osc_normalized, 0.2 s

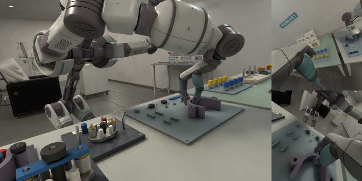R 771 -37 36, 0 0 -100, -93 36 0, 6, tips 21 44 153, 34 71 154, 9 71 154. L 539 380 347, 0 0 -100, -100 0 0, 119, tips 22 14 152, 30 -130 154, 6 -130 154. Camera 941 -677 241, -55 80 -23, 83 55 -7

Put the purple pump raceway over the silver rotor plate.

[0.000, 0.000, 0.000, 0.000, 0.000, 0.000, 1.00, 0.006, 0.062, -0.033, -0.007, -0.033, -0.014, -0.001, -0.029, -0.014, 0.000, 0.000, 0.000, 0.000, 0.000, 0.000, -1.00, 0.000, 0.000, 0.000, 0.000, 0.000, 0.000, 0.000, 0.000, 0.000]
